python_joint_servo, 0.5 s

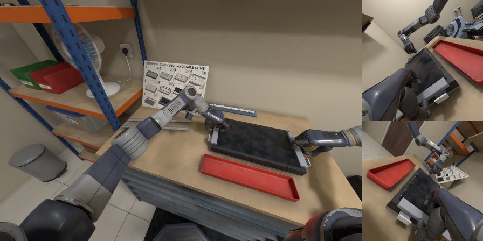R joints 82 75 -63 48 113 -108 -97, 393 -522 58, 13 21 -97, 33 91 24, 22, tips 17 21 107, 17 72 108, 7 44 74, -10 40 66, -21 39 60. L joints -14 77 -53 33 100 -78 -73, 518 -196 60, -6 -24 -97, 35 91 -24, 22, tips 16 -21 107, 17 -73 108, 6 -43 74, -10 -40 66, -21 -39 59. Torso joints 493. Base. Camera 117 -6 513, 73 -2 -68, -3 -100 0
right.servo_j([1.433, 1.307, -1.107, 0.843, 1.964, -1.891, -1.698])
right.gripper.move(0.022)
right.move_thumb(0.017, 0.021, 0.107)
right.move_index(0.017, 0.072, 0.108)
right.move_middle(0.007, 0.044, 0.074)
right.move_ring(-0.010, 0.040, 0.066)
right.move_little(-0.021, 0.039, 0.060)
left.servo_j([-0.244, 1.339, -0.933, 0.577, 1.743, -1.369, -1.282])
left.gripper.move(0.022)
left.move_thumb(0.016, -0.021, 0.107)
left.move_index(0.017, -0.073, 0.108)
left.move_middle(0.006, -0.043, 0.074)
left.move_ring(-0.010, -0.040, 0.066)
left.move_little(-0.021, -0.039, 0.059)
torso.move(0.493)
base.move(0.000, 0.000, 0.000)

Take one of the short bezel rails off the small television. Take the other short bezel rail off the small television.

right.servo_j([1.433, 1.307, -1.109, 0.840, 1.959, -1.889, -1.701])
right.gripper.move(0.021)
right.move_thumb(0.017, 0.022, 0.107)
left.servo_j([-0.248, 1.340, -0.932, 0.570, 1.741, -1.366, -1.284])
left.move_index(0.016, -0.072, 0.108)
left.move_middle(0.007, -0.044, 0.073)
